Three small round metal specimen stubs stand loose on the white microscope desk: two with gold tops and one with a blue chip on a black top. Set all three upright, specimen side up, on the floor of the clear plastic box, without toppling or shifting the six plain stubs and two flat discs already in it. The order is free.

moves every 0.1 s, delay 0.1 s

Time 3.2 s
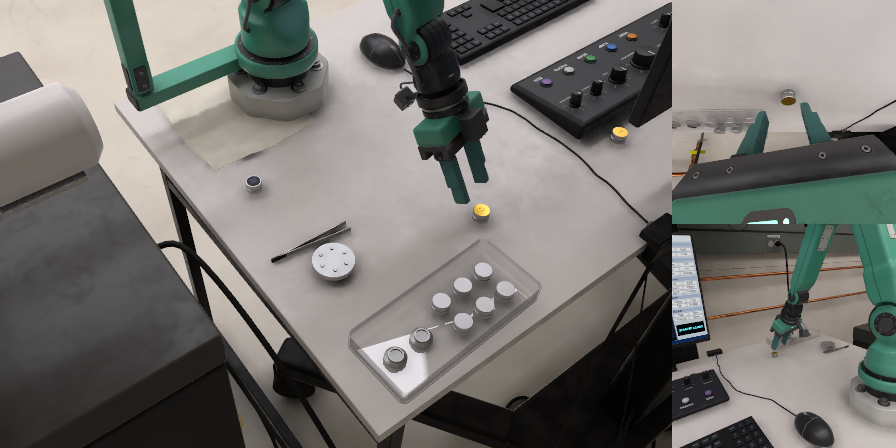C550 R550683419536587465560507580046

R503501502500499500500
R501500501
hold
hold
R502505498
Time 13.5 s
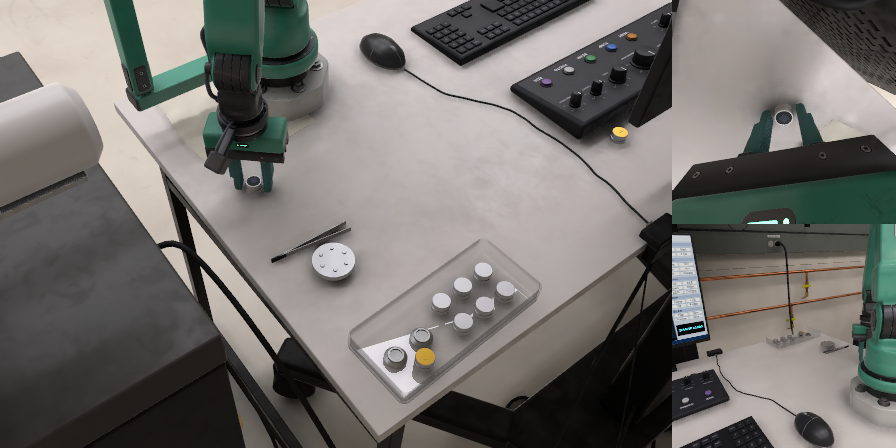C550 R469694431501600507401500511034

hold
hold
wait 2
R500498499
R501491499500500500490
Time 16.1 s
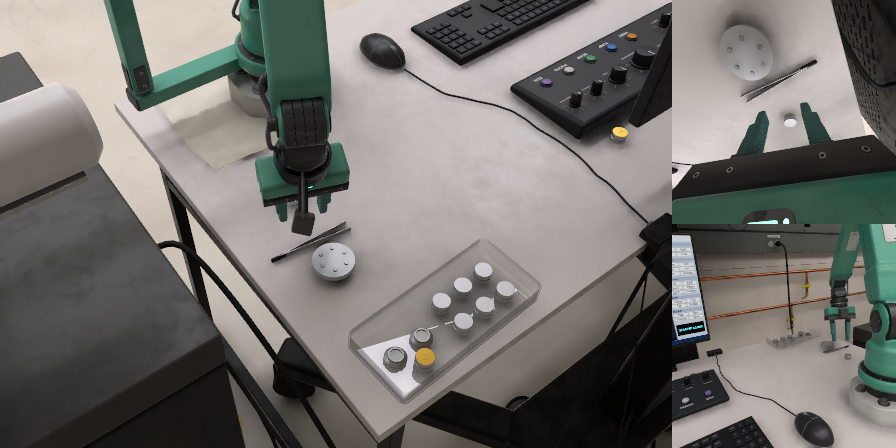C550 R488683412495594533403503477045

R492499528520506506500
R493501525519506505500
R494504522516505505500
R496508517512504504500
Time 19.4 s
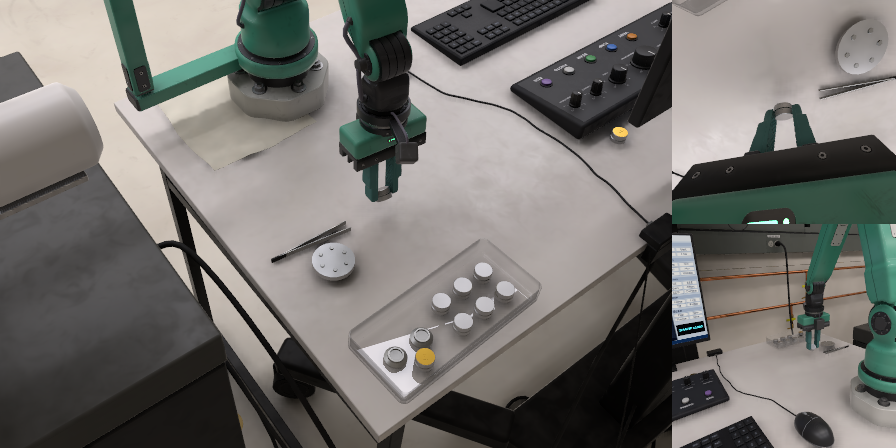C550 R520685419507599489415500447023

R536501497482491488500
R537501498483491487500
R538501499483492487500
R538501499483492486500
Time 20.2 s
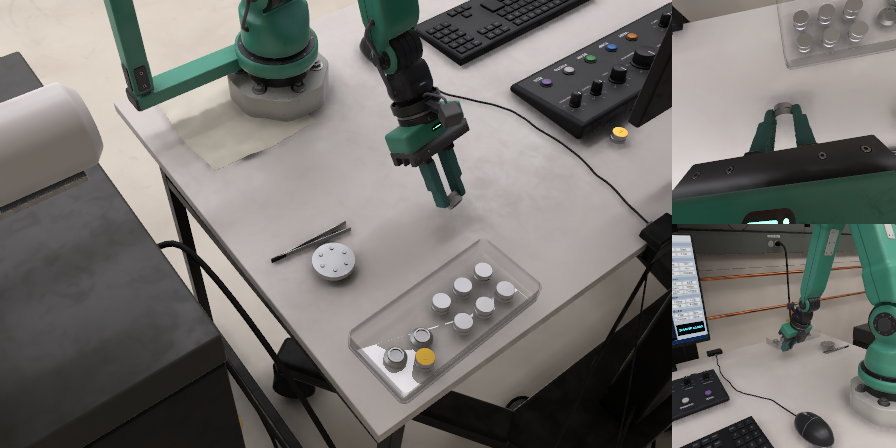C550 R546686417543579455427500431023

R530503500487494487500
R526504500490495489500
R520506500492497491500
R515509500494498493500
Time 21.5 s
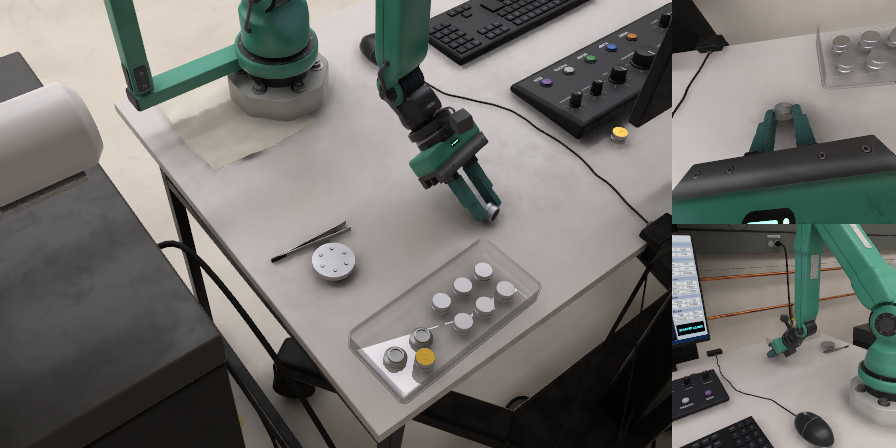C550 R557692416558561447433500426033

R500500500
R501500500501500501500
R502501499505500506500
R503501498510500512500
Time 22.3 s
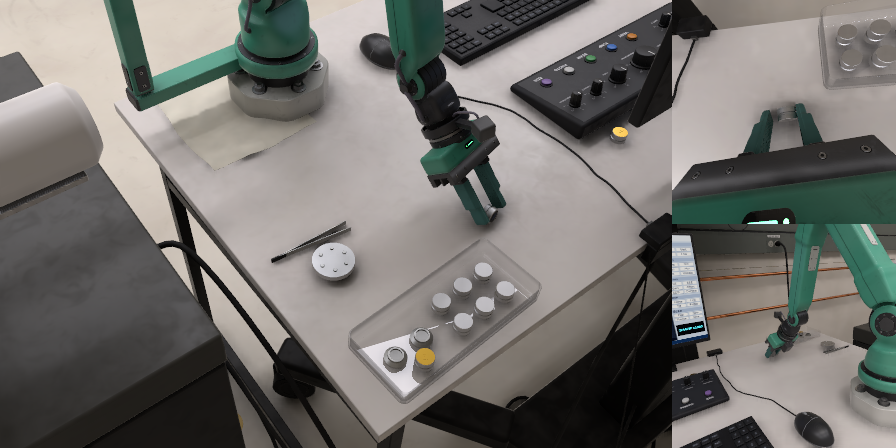C550 R558693416545580459433500426033

R500501500516500518500
R499502501516500518500
R498502501516500518500
R497502502516500518500
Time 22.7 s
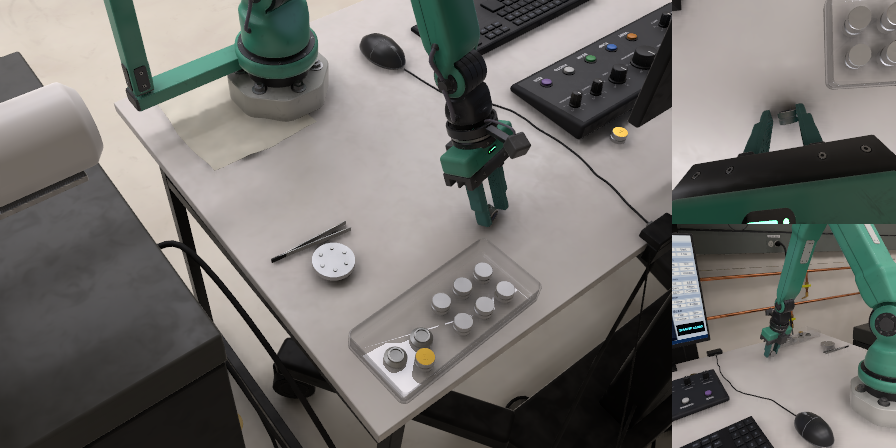C550 R558693415526594477433500426033

R497502502516500518500
R497502503516500518500
R497501503516500518500
R497500503516500518500
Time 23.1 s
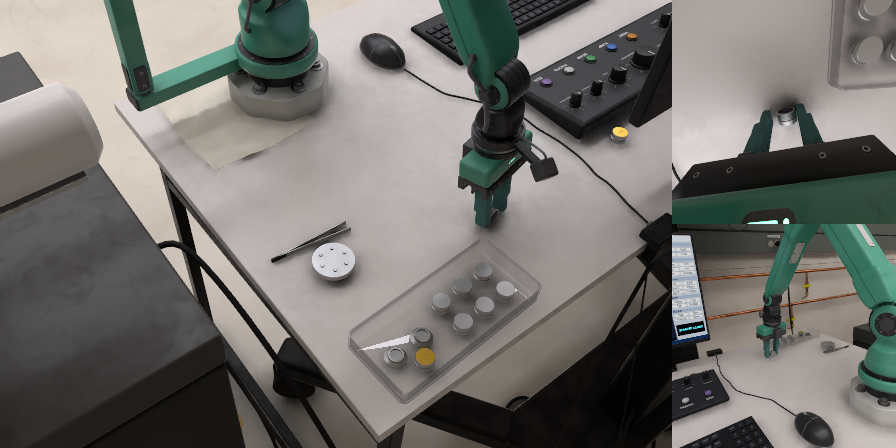C550 R558694416505600496433500426033

R497499503516500518500
R497499503516500518500
R498499502516500518500
R499499501516500518500
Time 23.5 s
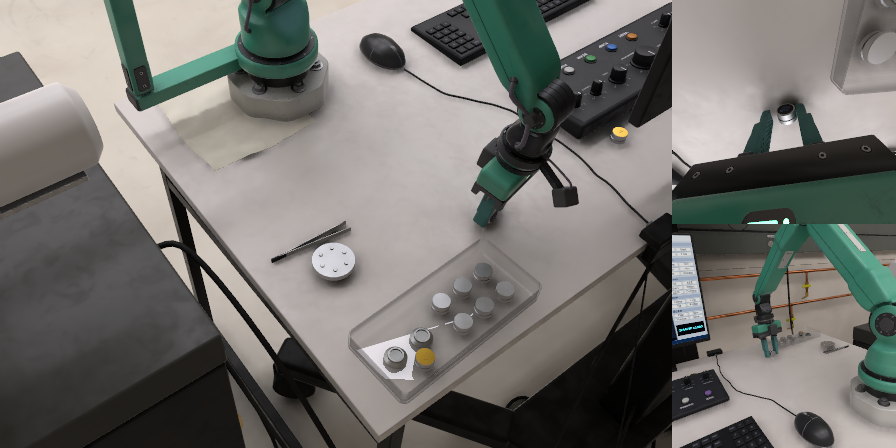C550 R557693417483597515433500426033

R500498500516500517500
R501498498515500517500
R503499497514500516500
R503499497513500514500
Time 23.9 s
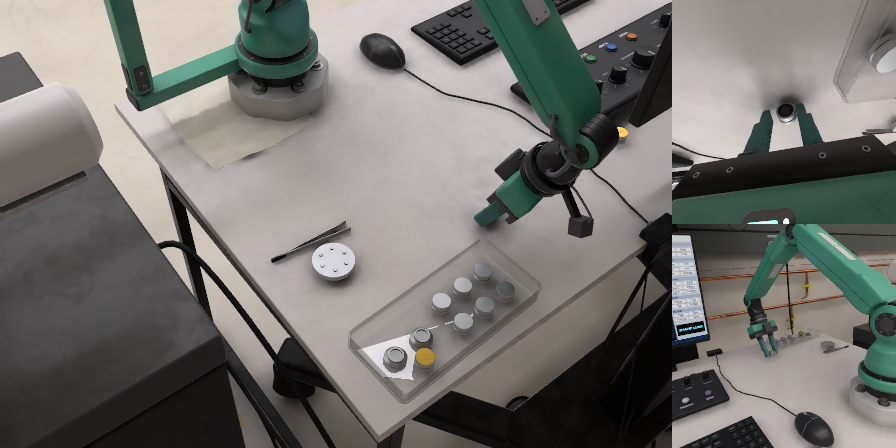C550 R557693417463587533433500426033

R502500499509500510500
R501500500
hold
R500500500
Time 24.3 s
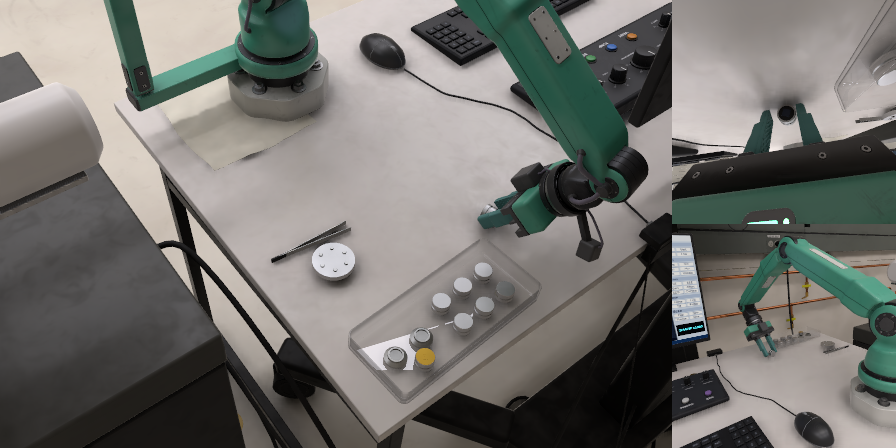C550 R558693416454579542433500426033

hold
R500500500500500500482
hold
hold
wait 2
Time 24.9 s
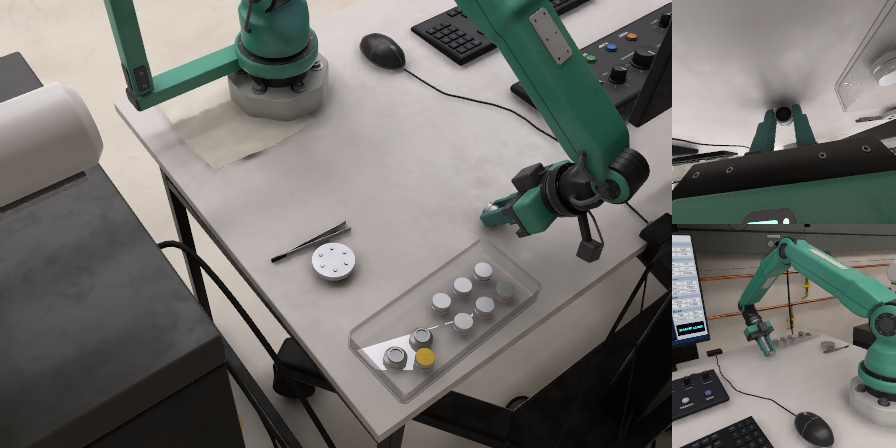C550 R558693416454579542433500426023

hold
R500499500499500499500
R500496500494500494490
R500493499489500488500
R500493499486500484500
R500495499485500483500
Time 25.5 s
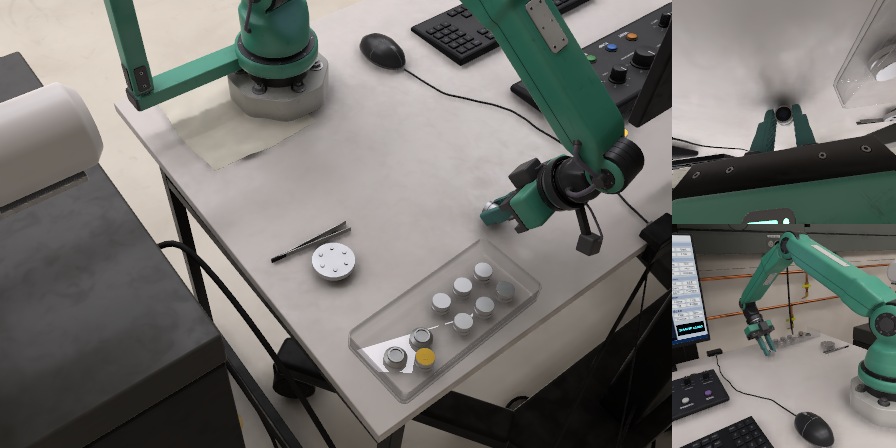C550 R558691416461585535433500426023

R501497500484500482500
R501498500484500482500
R501499500484500482500
R500499499485500483500
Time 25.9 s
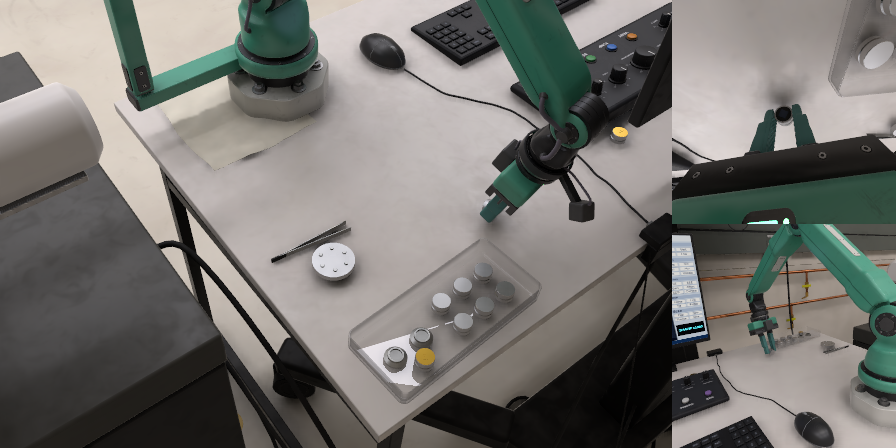C550 R558690416481597517433500426023

R500499499485500483500
R500499499485500483500
R501499500484500482500
R501499500484500482500
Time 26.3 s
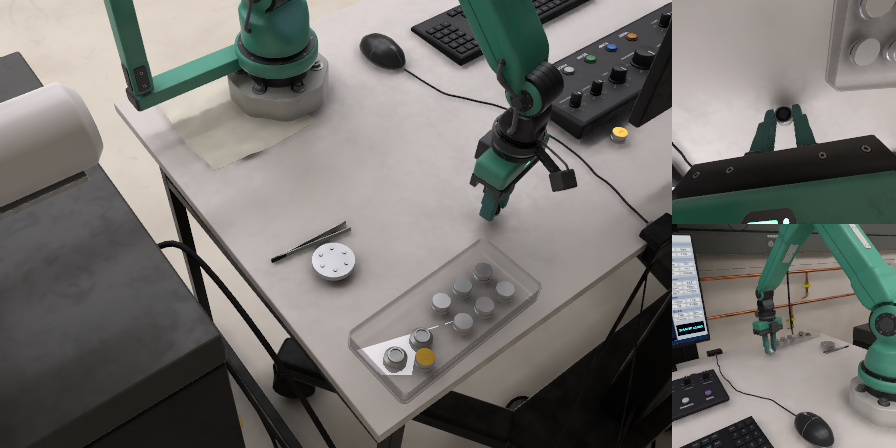C550 R558690416502600498433500426023

R501499500484500482500
R500499500484500483500
R500498500484500483500
R500498499484500483500
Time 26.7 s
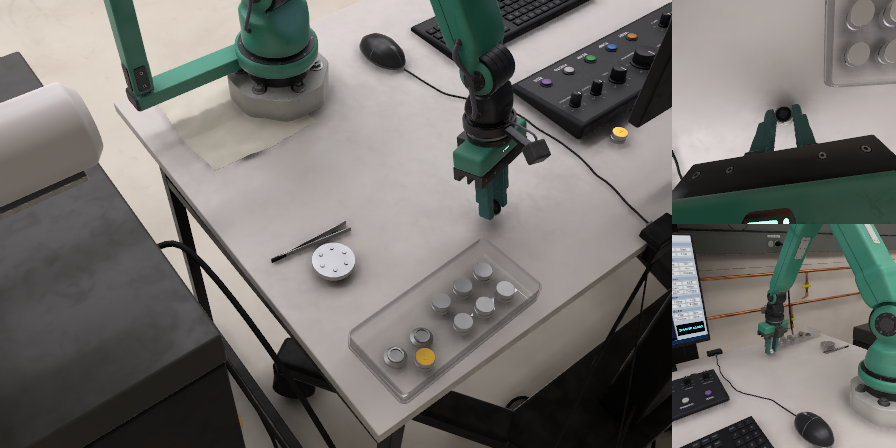C550 R558690416523595479433500426023

R501498499484500483500
R501499500484500483500
R501500500485500483500
R500500500485500483500
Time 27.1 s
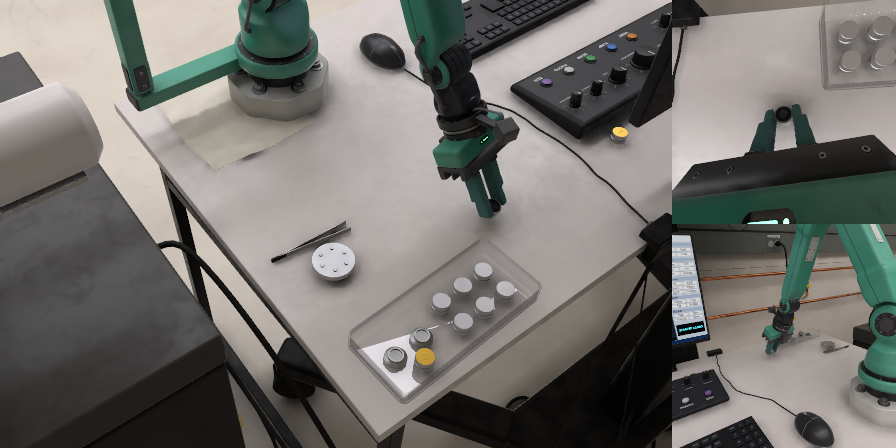C550 R558690416542582462433500426023

R500502500487500485500
R500503500489500487500
R500506500491500490500
R500507500493500493500
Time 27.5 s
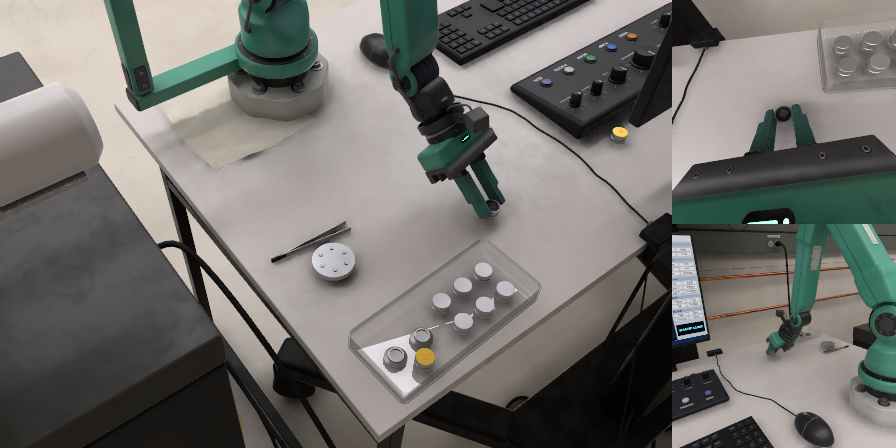C550 R558690416555567450433500426023

R500506500496500496500
hold
hold
hold
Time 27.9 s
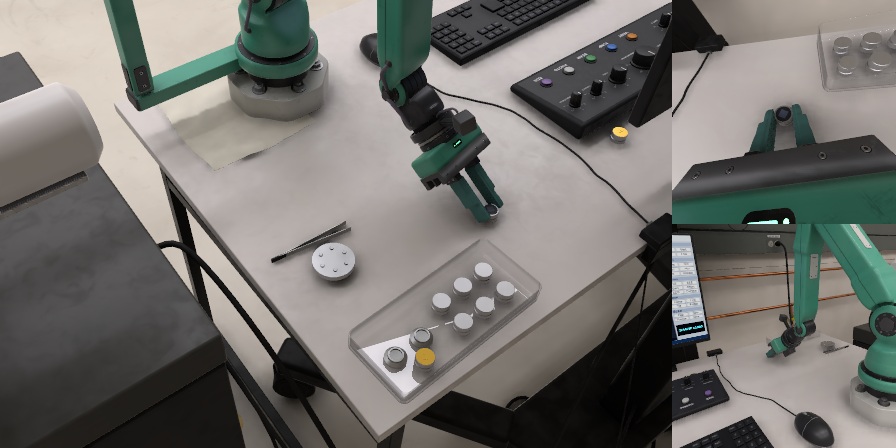C550 R558692416558562447433500426023

R500500500500500500511
hold
hold
hold
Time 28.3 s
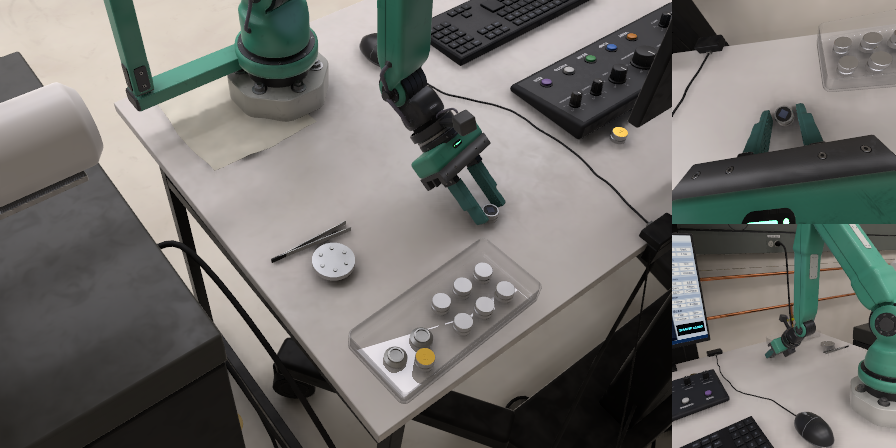C550 R558692416558562447433500426034

R500500500501500501500
R500500499505500505500
R501500499510500510500
R501500499513500514500
R500500500514500515500
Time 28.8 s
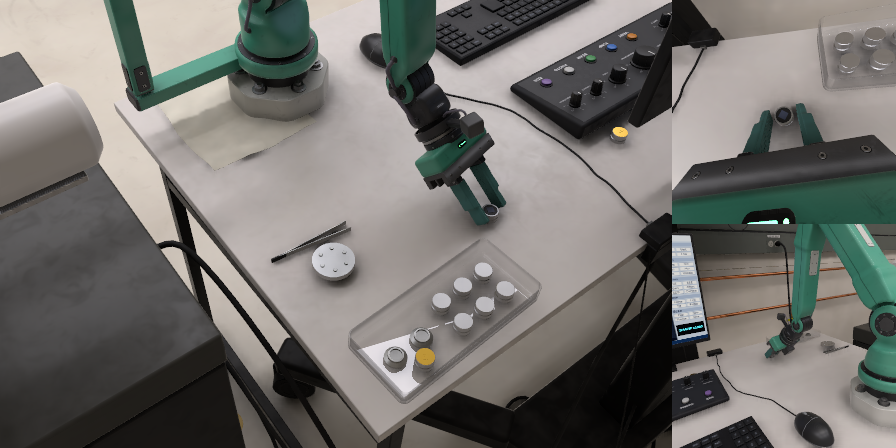C550 R558692416552572453433500426034

R500500500512500514500
R500500500510500512500
R500501500508500509500
R500501500506500507500
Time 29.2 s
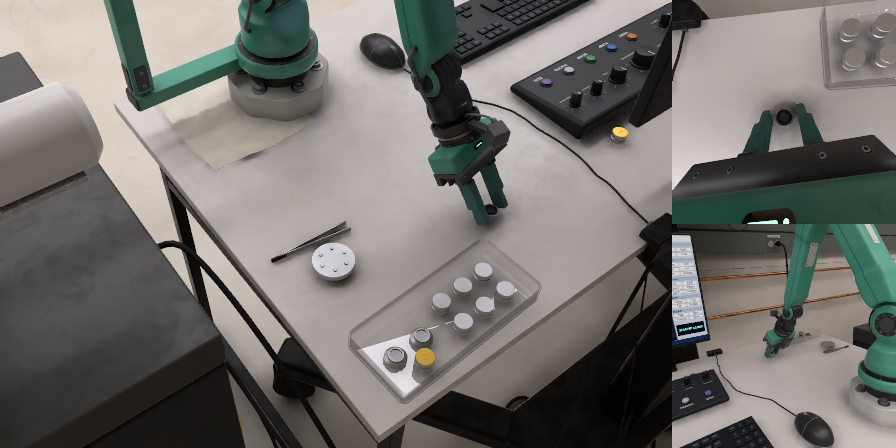C550 R558692416540584464433500426034

hold
R500500500
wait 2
R500500500500500500482
hold
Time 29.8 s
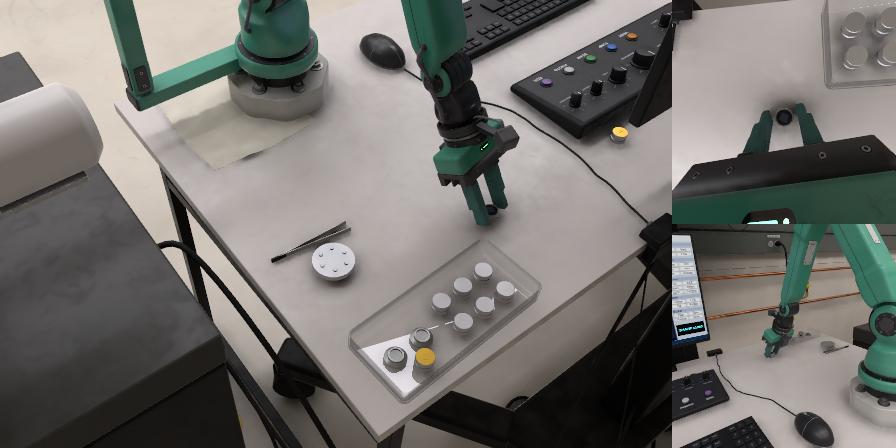C550 R558693416537587466433500426034

hold
hold
R500494500
R499483498
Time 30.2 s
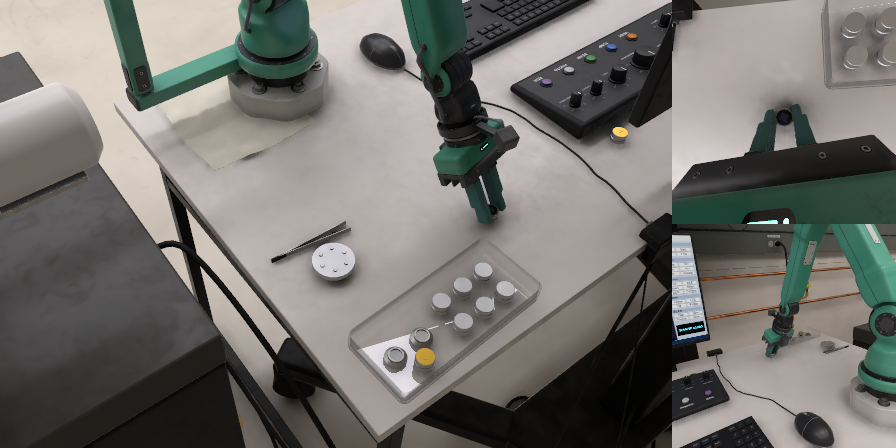C550 R558692415537587466433500426023

R494475491500502501490
R485472479499504501500
R476475466498506502500
R470478457497507502500
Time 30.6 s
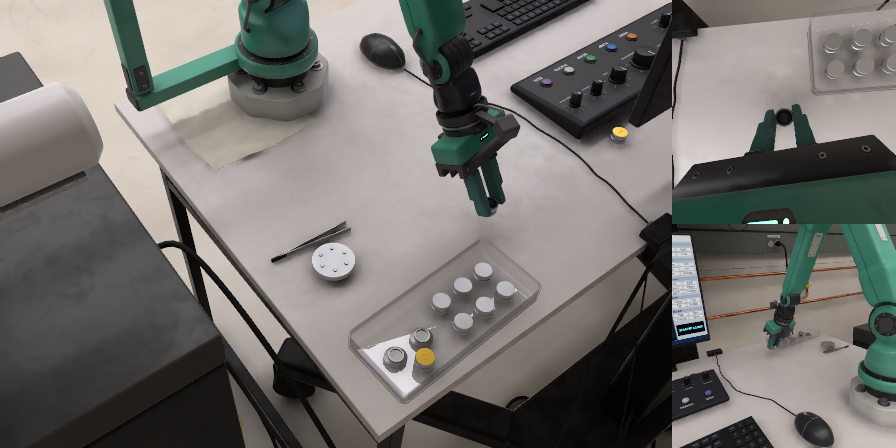C550 R554683410535587464430499429023

R465483450497508503500
R463486447497508503500
R461491446497508503500
R461495447497508503500
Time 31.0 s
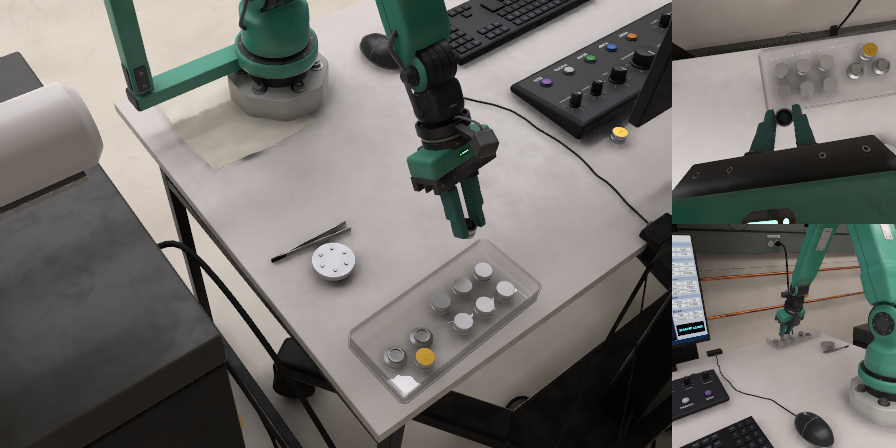C550 R542678392528586458424494436023

R463498450497507503500
R466500455498506503500
R471503462498505503500
R477506469
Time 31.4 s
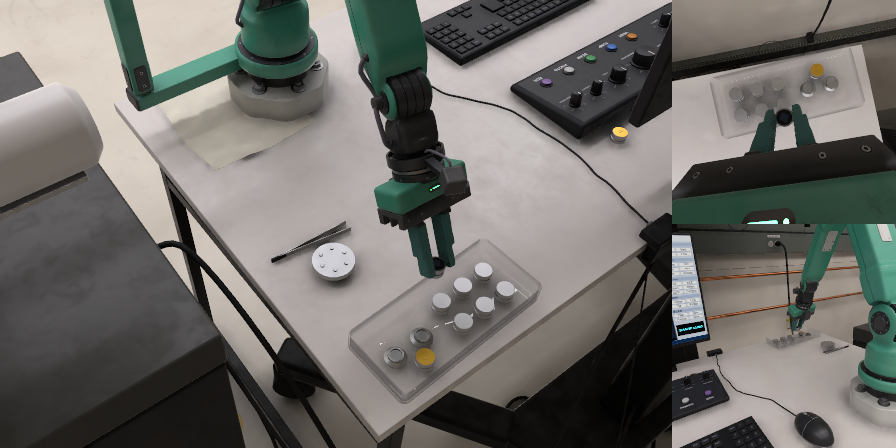C550 R530678376522586454419490442023

R483509478499502501500
R491510488499501501500
R496509495
hold
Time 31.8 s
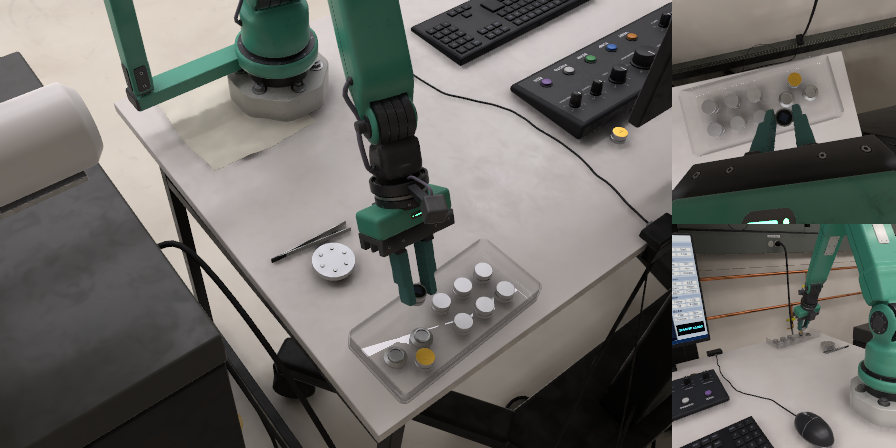C550 R526681371520586453418488443023

hold
hold
hold
R500506500
R500513500
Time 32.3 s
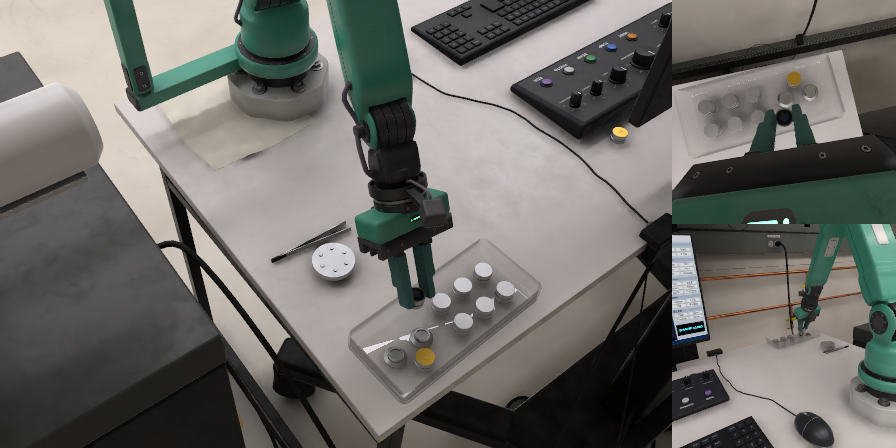C550 R526682371520586453418488443023

R500517500
R500517500
R500515500
R500513500
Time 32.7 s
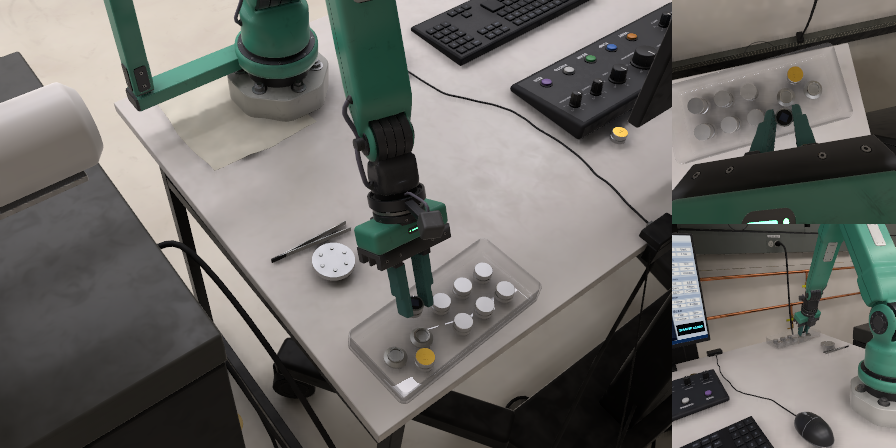C550 R526688371520586453418488443023

R500511500
R500508500
R500505500
hold
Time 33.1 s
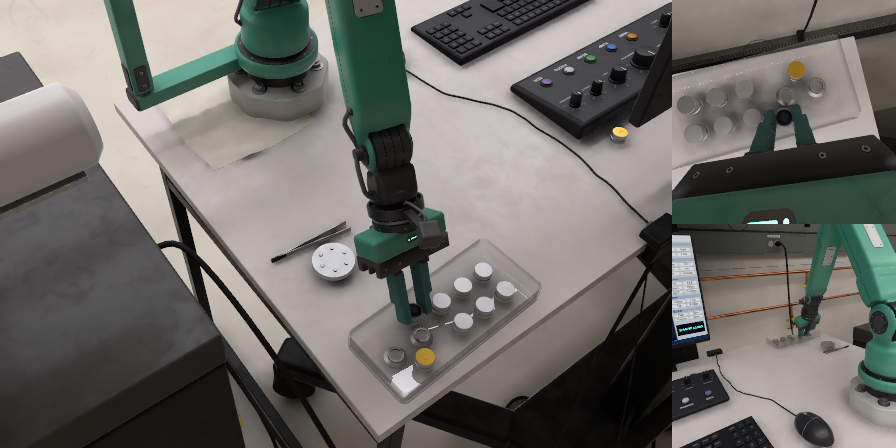C550 R526691371520586453418488443023

hold
hold
R500500500500500500510
R500500500500500500508
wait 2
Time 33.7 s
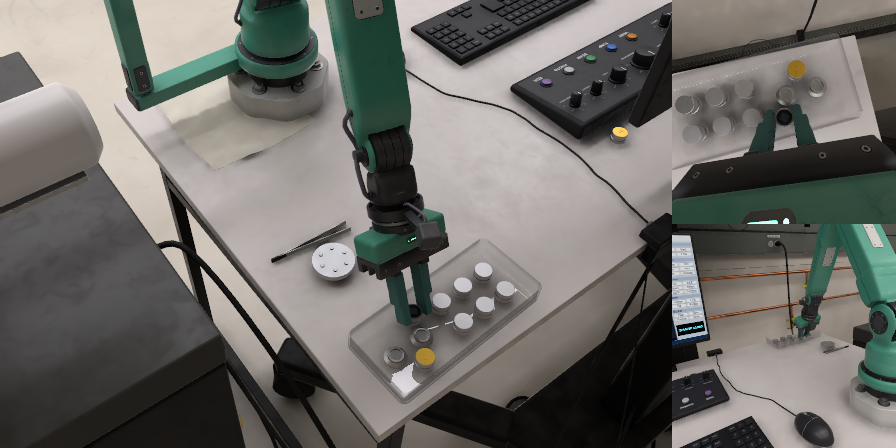C550 R526691371520586453418488443031

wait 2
R500493500
R500481500
R503469504
R509461510500498500500
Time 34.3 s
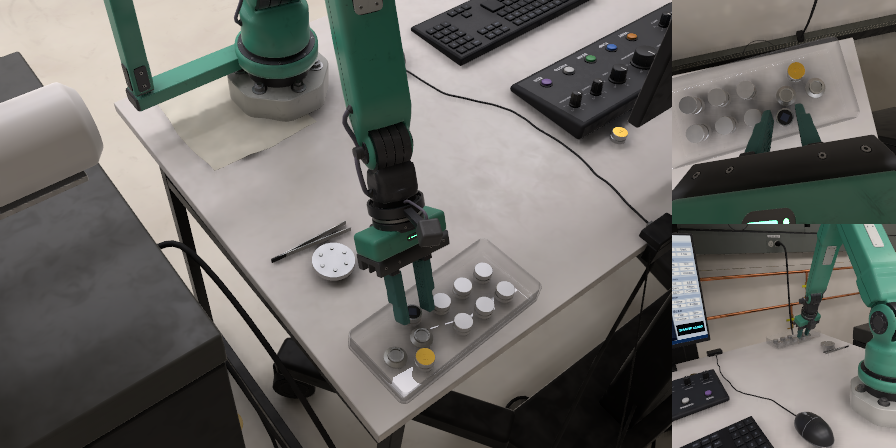C550 R526687371520586453418488443031

R519465521501495500500
R531479535501491500500
R540493545501488500500
R544500551501487499500
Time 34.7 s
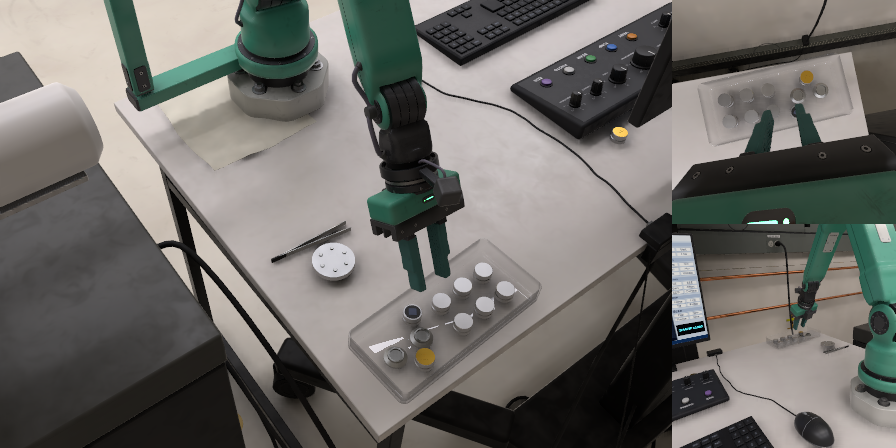C550 R533677379523586455423488438031

R546502552501486499500
R547502553501486499500
R548503553501485499500
R548503554501485499500
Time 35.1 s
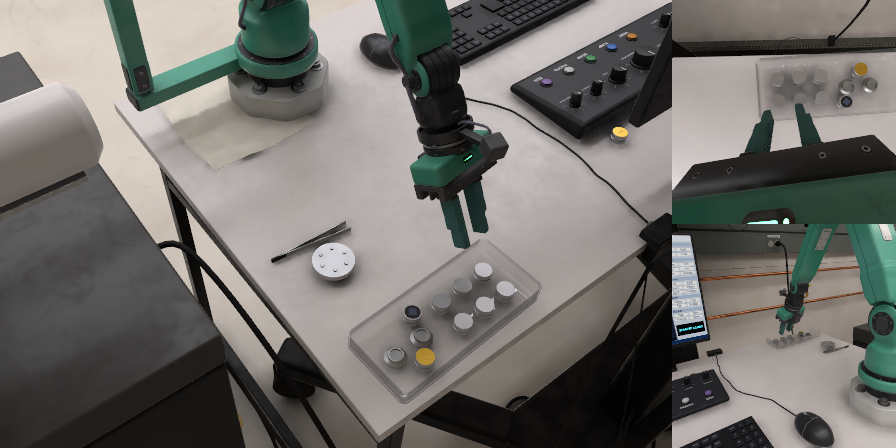C550 R549678397531586460434490425031

R548503553502486499500
R549503553503487499500
R550503552504489499500
R551503551505490499500
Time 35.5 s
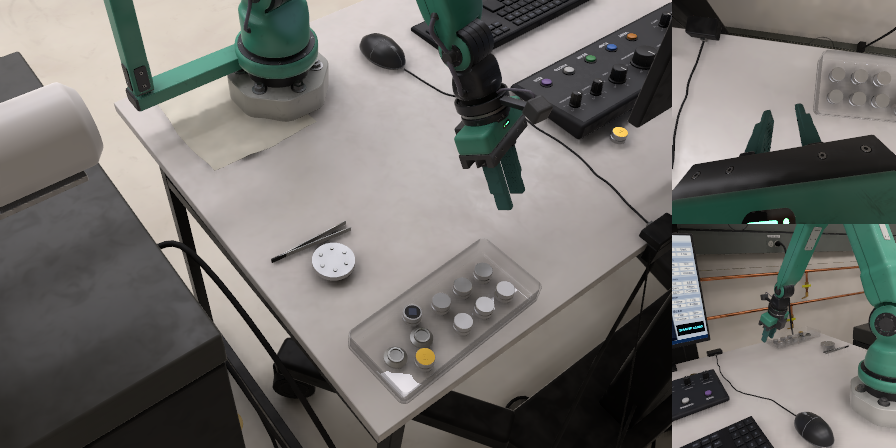C550 R566678415538587468448492415031

R551502551506493499500
R552502550507495499500
R553503548508497500500
R554503546508500500500
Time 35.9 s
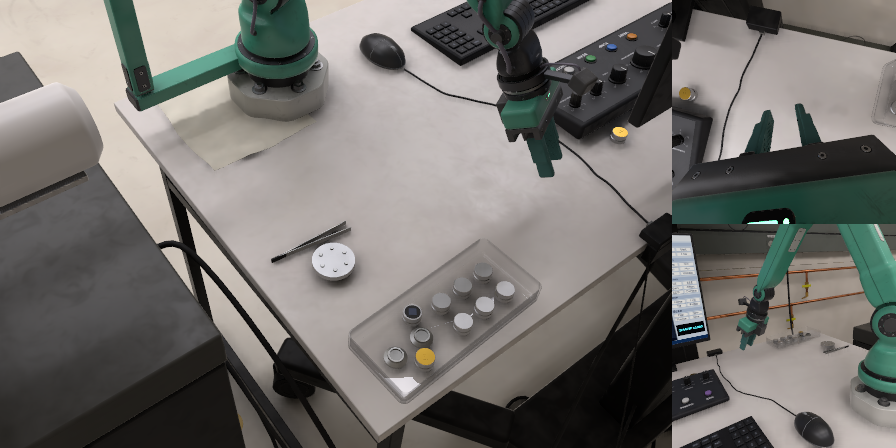C550 R586679433541589479455500411031

R554503545509503501500
R554503544510505501500
R551502541509506501500
R547502537508507501500
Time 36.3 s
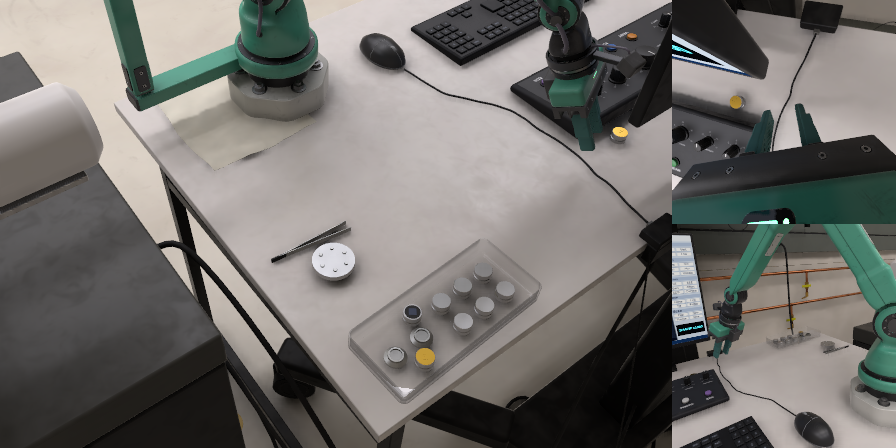C550 R603680446539591486452508413031

R539504531507506501500
R531506525505505501500
R521509517504504501500
R512510509
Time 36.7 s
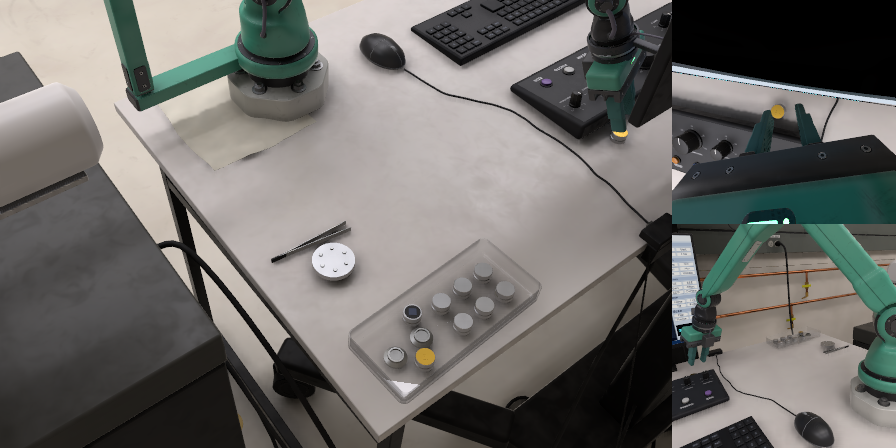C550 R616682456537592491445514417031

R505509504
R501506501
hold
hold
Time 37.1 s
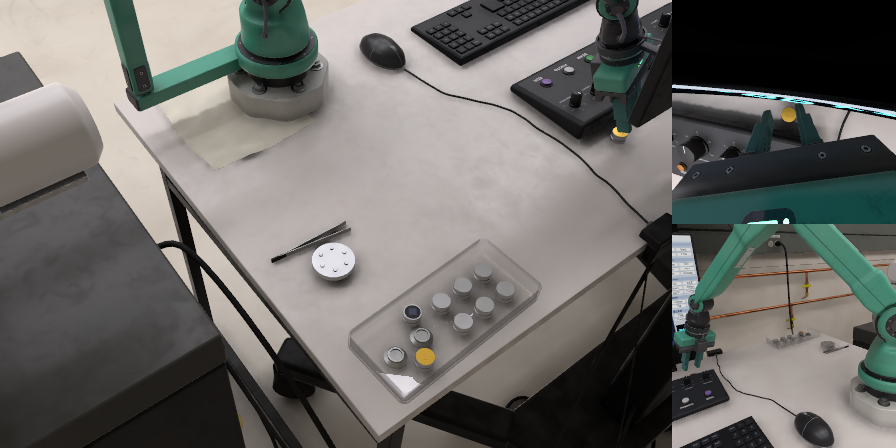C550 R618685458537593492444515419031

R500500500
hold
R500503500500500500503
R500509500
R500514500
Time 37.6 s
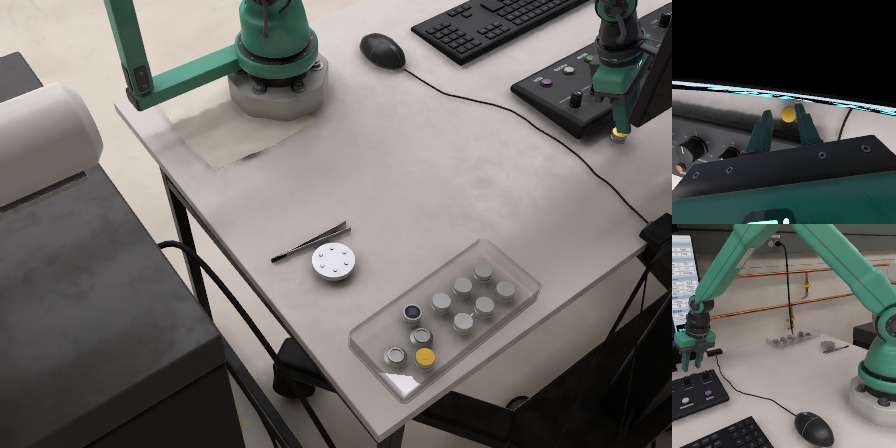C550 R618686458537593492444515418031

R500516500
R500514499
R500512499
R500509499
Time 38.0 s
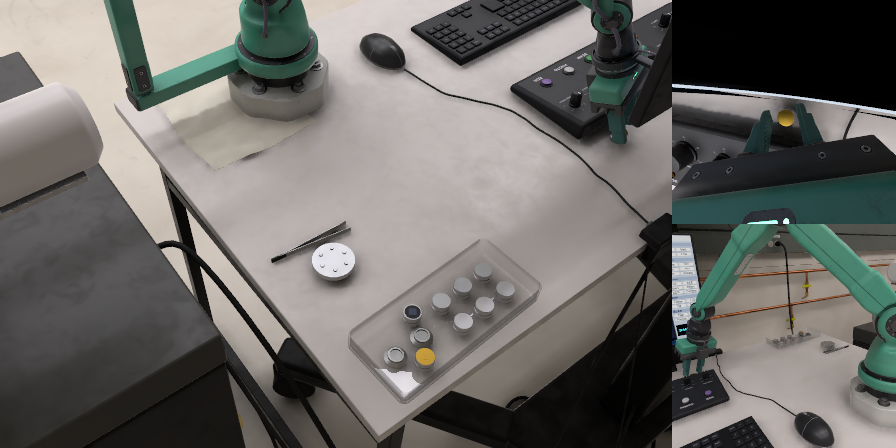C550 R618691458537593492444515418034

R500505500
hold
hold
R500500500500500500482
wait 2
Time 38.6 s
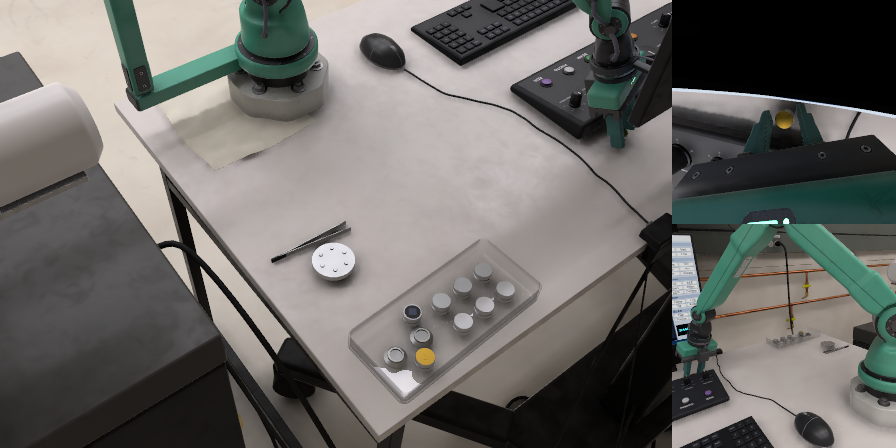C550 R618692458537593492444515418034

hold
R500499500
R500491501
R499482500
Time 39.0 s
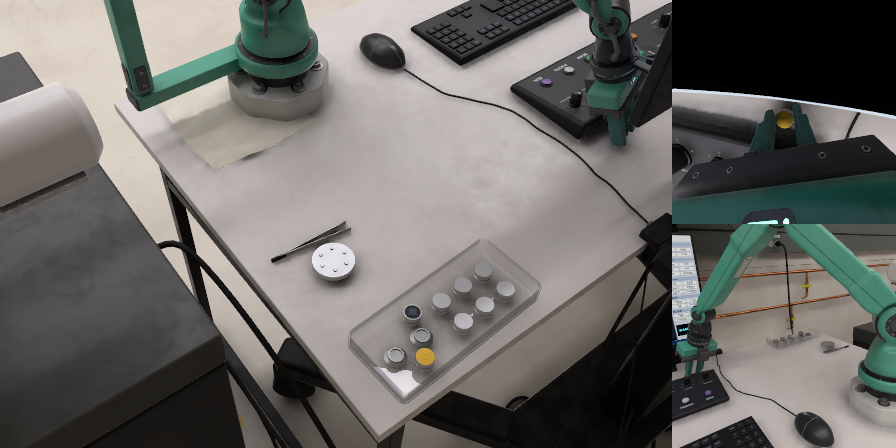C550 R618692458536593492444515418024

R493475494500501500500
R485474486500503500500
R473480474500505500500
R463489464500508500500
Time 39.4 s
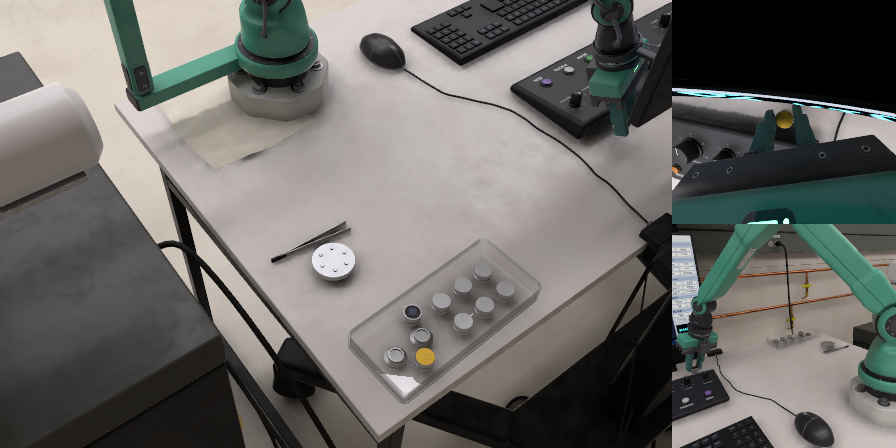C550 R615684455537593491442515420024

R455495457500510501500
R452497454500511501500
R451497452499512501500
R451498452499512500500
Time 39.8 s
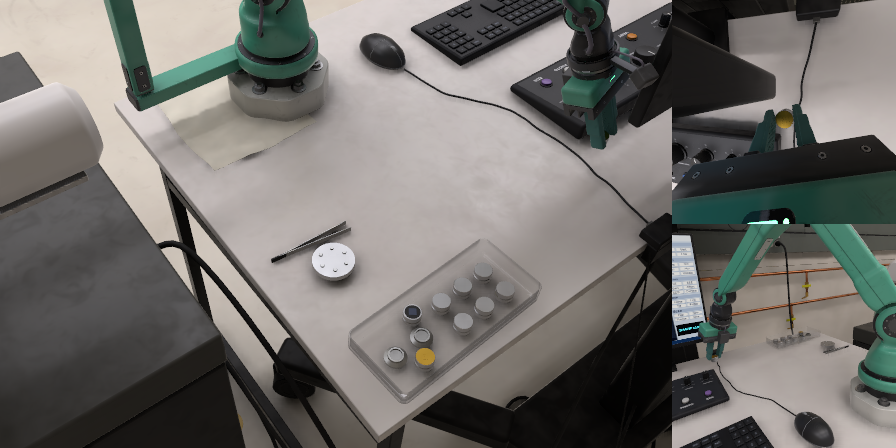C550 R599682441535593486433514427024

R451498451499512500500
R450498451499513501500
R450498451499513501500
R450498451499512501500
